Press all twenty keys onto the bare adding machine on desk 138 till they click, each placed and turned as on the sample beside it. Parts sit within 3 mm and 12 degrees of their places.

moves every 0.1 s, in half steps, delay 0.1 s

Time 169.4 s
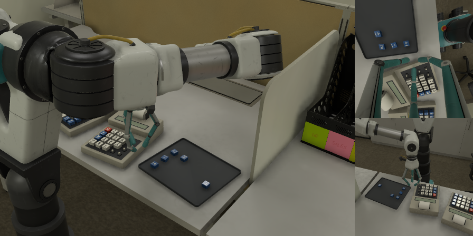C533 R477692495500600500402500478029t500479700i518510700m482510700e548590440

R617502434499452498500
R617504434499452498500
R617506436499452498500
R615510436499452498500
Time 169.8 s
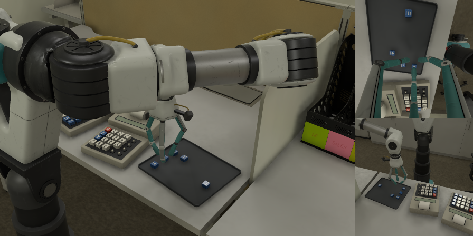C533 R498693483500600501413500451029t500479700i518510700m482510700e557585418

R612516438499452498500
R601522443499456498500
R582528454499464498500e508514414
R558528467499474498500e503520437
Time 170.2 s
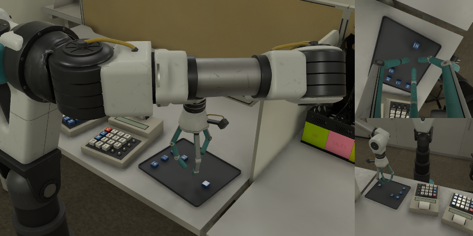C533 R518696473500600501429500429029t500479700i518510700m482510700e560584400

R533526480
R514516491
R503508497500498500500
hold
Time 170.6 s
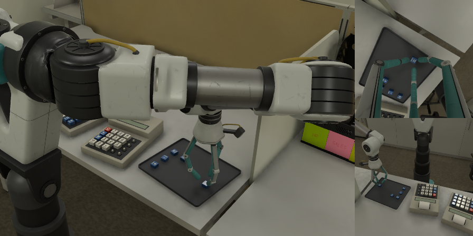C533 R524700469500600500436500423029t500479700i518510700m482510700e560586396

hold
hold
R496506501499500498500
R496514501
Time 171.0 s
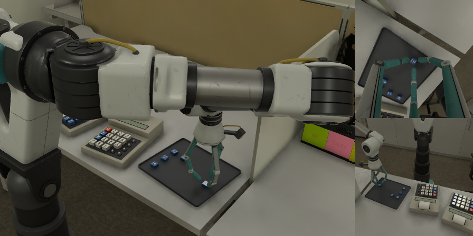C533 R524701469500600500436500423029t500479700i518510700m482510700e560587396

R496520501
R498520501500502500500t500503500i497498500m503498500
R498516501t500505500i495497500m505497500
R498510501t500505500i495497500m505497500
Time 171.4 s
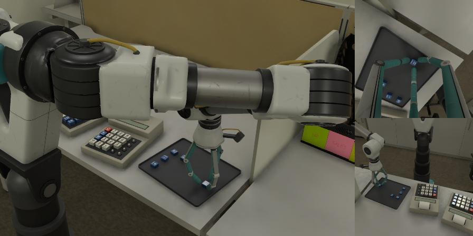C533 R524704469500600500436500423023t500482700i515509700m485509700e560589398

R498504501t500501499i498499499m502499499
Rt500502499i495498498m505498498
hold
hold
R494490500
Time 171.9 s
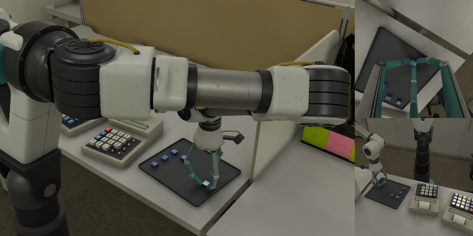C533 R524705469500600500436500424020t500484699i515508699m486508699e560589398

R490480501500504500500
R477468508501524502500
R463462515501550504500
R447462523502572506500
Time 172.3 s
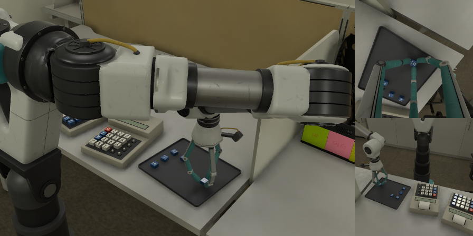C533 R521701471499600500426500432020t500484699i515508700m486508699e560588398

R433464528501586508500e498508520
R428468530500592511500e497512527
R424474531500596513500e495514529
R422478532498596513500
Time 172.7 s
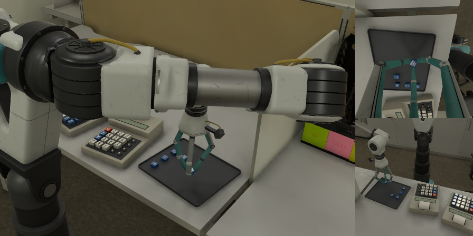C533 R509696476495600503402495479020t500484699i515508700m486508699e559590403

R420480532498596513500
R420484532496596514500
R420486532495596515500
R420488532493596515500
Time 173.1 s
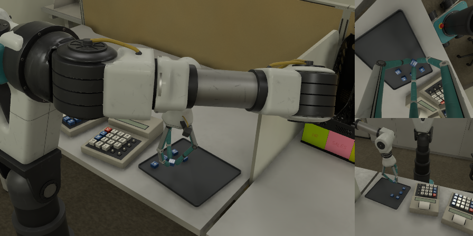C533 R495693482489599505407488536020t500484699i515508700m486508699e558595410

R420488532493594517500e485532537
R420492532491594518500
R420494532490594519500
R421496534488596519500
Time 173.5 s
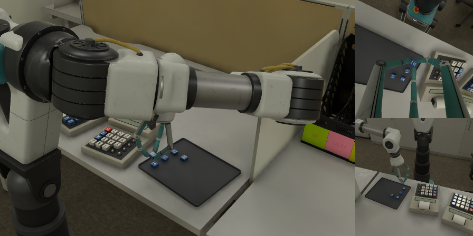C533 R481692488483598508443483580020t500484699i515508700m486508699e555602417

R421496534488594519500
R420498532486594520500
R420502532484594520500e468552537
R422506532483592519500e468552535
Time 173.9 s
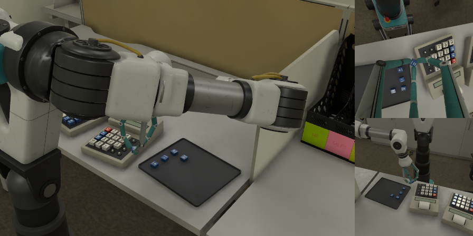C533 R468691494477597511497488599020t500484699i515508700m486508699e550611424

R424510531483588519500
R435514527485574518500
R448516520488558515500
R467514514493536509500
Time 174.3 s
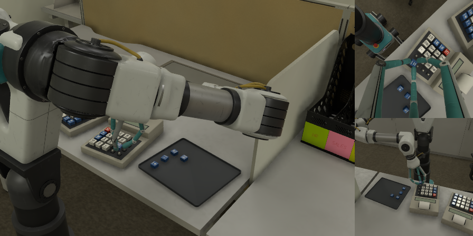C533 R456694499473595513543499590020t500484699i515508700m486508699e544620430

R479512507
R491506503501506502500
hold
hold
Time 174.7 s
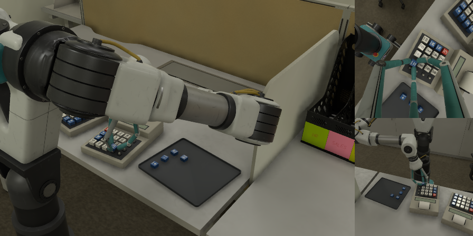C533 R454695500472595514550502587020t500484699i515508700m486508699e542623430

hold
R496502499
R496506501
R494508502
R494508502
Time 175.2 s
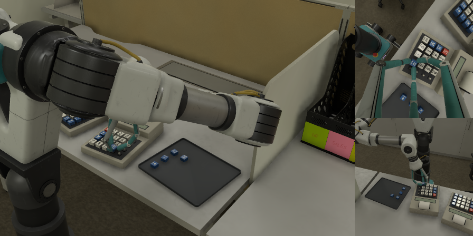C533 R453696500472595514550502587020t500484699i515508700m486508699e542624430

R496506501
R496504501i495499499
hold
hold
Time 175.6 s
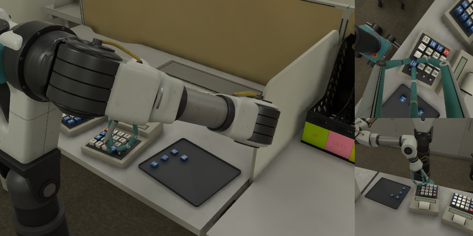C533 R453697501472595514550502587020t500484699i514508700m486508699e542624430

hold
Ri497499499m503499499
Rt500501500i499500500m501500500
Rt500499500i501500500m499500500
Rt500498500i501501500m499501500
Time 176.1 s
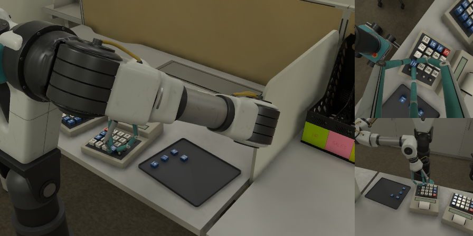C533 R453698501472595514550501587020t500484699i515508700m485508700e542625430

Rt500497500i502501500m498501500
Rt500499500m499501500
Ri502501500
hold
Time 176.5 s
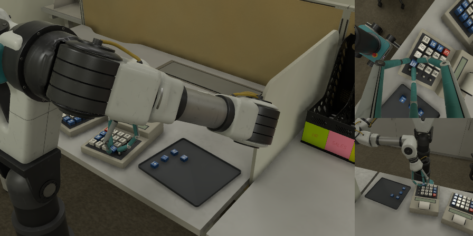C533 R453698501472595514550502587024t500482699i515508699m483509700e542625430

hold
Ri503501501
R497498499499502498500i503502501
R494490500497502492500
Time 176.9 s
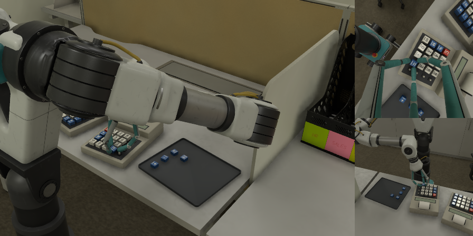C533 R453698501472595514550502587024t500482699i516509699m483509700e542625430

R491482503492500484500
R487478505486500473500
R486480507481500464500t500502501i496498500m504498500e457466600
R483486506480500462500t500504501i494497500m505497500
